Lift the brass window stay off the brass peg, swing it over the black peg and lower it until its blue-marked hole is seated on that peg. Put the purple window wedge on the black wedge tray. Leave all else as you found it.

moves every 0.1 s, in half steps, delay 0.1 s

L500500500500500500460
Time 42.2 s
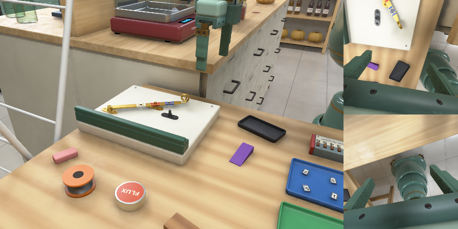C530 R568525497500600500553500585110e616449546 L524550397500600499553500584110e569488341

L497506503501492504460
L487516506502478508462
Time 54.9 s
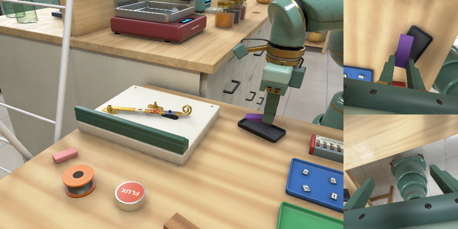C530 R568525497501600500553500585110e616449546 L555575378500600500552500585023e604500330

L512514511500534500500
L509512510500528500500
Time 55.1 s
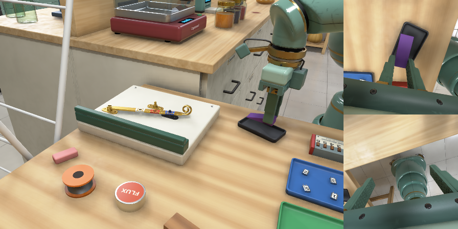C530 R568525497501600500553500585110e616449546 L557576380500600499563500578023e605501330

hold
hold
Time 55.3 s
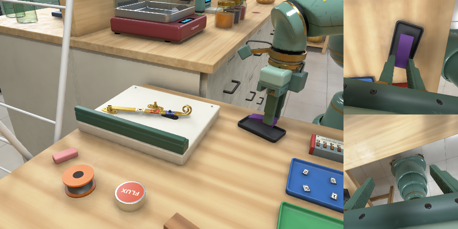C530 R568525497500600500553500585110e616449546 L558578381500600499571500570023e604501331

hold
hold
L500510500
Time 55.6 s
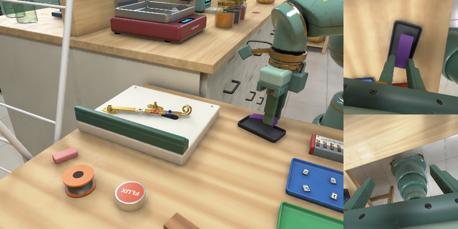C530 R568525497500600500553500585110e616449546 L558578381500600499572500569023e604501331

L500522500500502500500
L500524500
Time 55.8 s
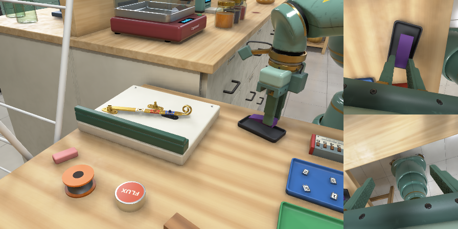C530 R568525497500600500553500585110e616449546 L558579381500600499572500570023e604502331

L500520500
L500512500501500502500
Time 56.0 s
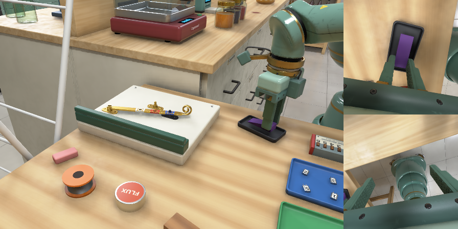C530 R568525497501600500553500585110e616449546 L558582381500600499573500569023e604503331

hold
L502500499
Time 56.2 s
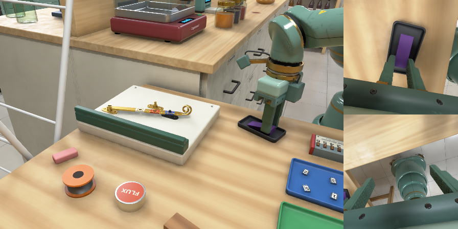C530 R568525497501600500553500585110e616449546 L558584381500600500572500569023e604504332

hold
L500500500500500500510
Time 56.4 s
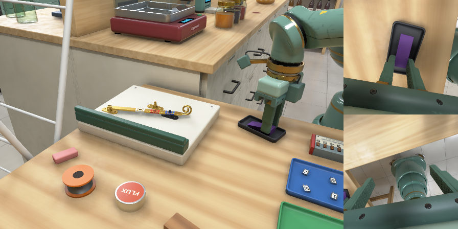C530 R568525497500600500553500585110e616449546 L558584381500600500573500569023e604504332

L500500500500500500505
L500494500
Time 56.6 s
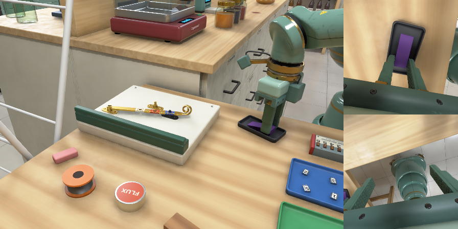C530 R568525497500600500553500585110e616449546 L558584381500600500573500569033e604504332

L500472500
L502450499
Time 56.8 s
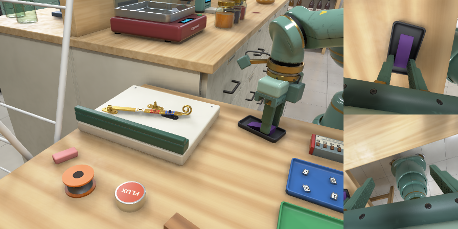C530 R568525497501600500553500585110e616449546 L558583381500600500573500569028e604504332

L502428499e513480489
L502416499e527502498
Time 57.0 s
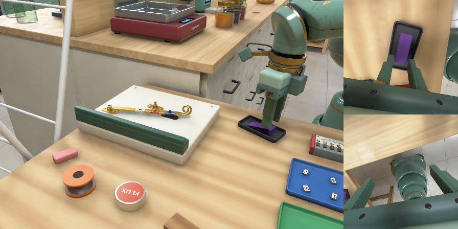C530 R568525497501600500553500585110e616449546 L558578381499600500573501569028e604501330

L503422501e521506500
L500438500e508502500
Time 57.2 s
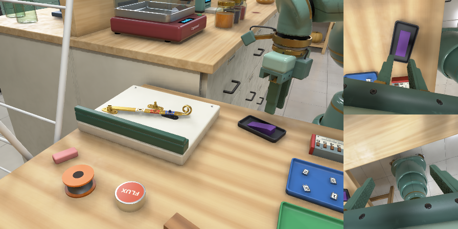C530 R568525497501600500553500585110e616449546 L558568381499600500573501569028e607501330

L500464500e502500499
L500488500e499504503
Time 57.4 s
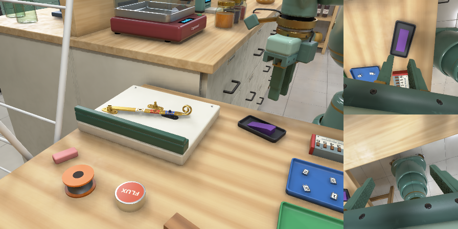C530 R568525497501600500553500585110e616449546 L558561381499600500573501569028e609501330

Le498502501
hold
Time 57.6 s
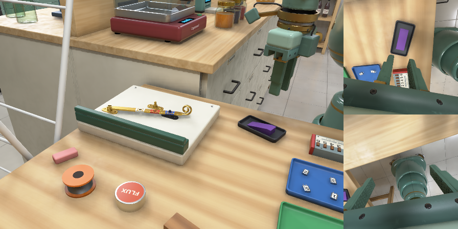C530 R568525497501600500553500585110e616449546 L558560381499600500573501569028e609501330

hold
hold
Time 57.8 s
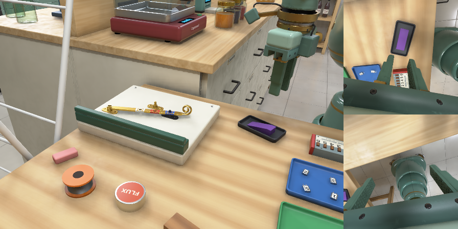C530 R568525497501600500553500585110e616449546 L558560381500600500572501569028e609501330

hold
hold
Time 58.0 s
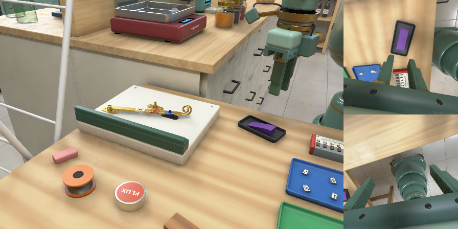C530 R568525497500600500553500585110e616449546 L558560381500600500572501569028e609501330

hold
hold
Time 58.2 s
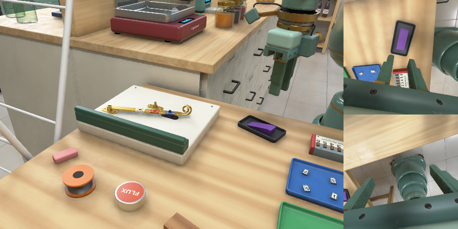C530 R568525497500600500553500585110e616449546 L558560381500600500572501569028e609501330

hold
hold
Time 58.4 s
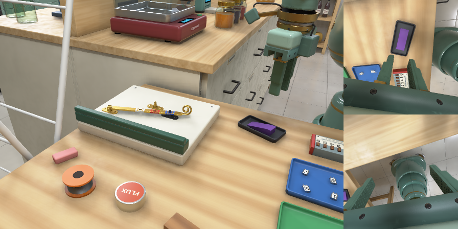C530 R568525497500600500553500585110e616449546 L558560381500600500572501569028e609501330

done
